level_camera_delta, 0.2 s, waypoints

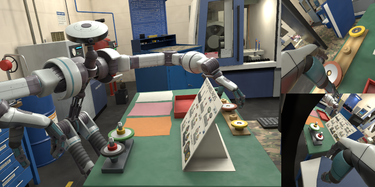R -328 320 581, 0 100 -1, 80 1 60, 58, tips 21 18 154, 30 97 155, 6 97 155. L 469 489 1278, 0 100 1, -79 0 62, 115, tips 21 10 153, 30 -125 155, 6 -126 155. Base. Camera 546, -3 28 96, 99 11 0

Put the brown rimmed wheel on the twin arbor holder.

R500500500500500500501t500500500i500500500m500500500 L500505500500500500501t500500500i500500500m500499500 B500500500
